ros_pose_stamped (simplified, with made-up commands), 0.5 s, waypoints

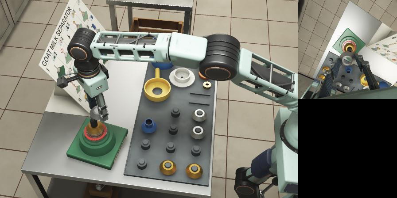R 680 19 1077, -1 -1 -100, 71 -71 0, 55. Base. Camera 391 712 2028, 11 -62 -78, -99 -16 -2
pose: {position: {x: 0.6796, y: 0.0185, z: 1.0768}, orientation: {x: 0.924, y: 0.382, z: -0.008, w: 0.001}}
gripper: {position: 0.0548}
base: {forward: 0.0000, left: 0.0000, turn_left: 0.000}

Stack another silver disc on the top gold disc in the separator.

pose: {position: {x: 0.7035, y: 0.0194, z: 1.0733}, orientation: {x: 0.925, y: 0.381, z: -0.003, w: 0.002}}
gripper: {position: 0.0502}
base: {forward: -0.0002, left: -0.0001, turn_left: 0.000}
